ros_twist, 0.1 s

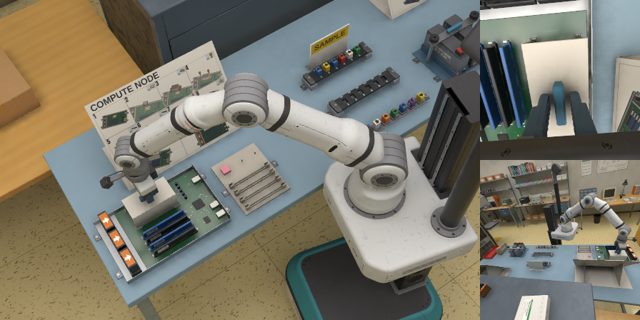R 644 -241 94, 0 0 -100, 24 -97 0, 24. Base. Camera 578 657 1558, -13 -52 -84, -94 33 -6

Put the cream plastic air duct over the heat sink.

twist: {linear: {x: 0.003, y: 0.000, z: 0.054}, angular: {x: 0.00, y: 0.00, z: 0.00}}
gripper: {position: 0.024}
cmd_vel: {linear: {x: 0.000, y: 0.000}, angular: {z: 0.00}}
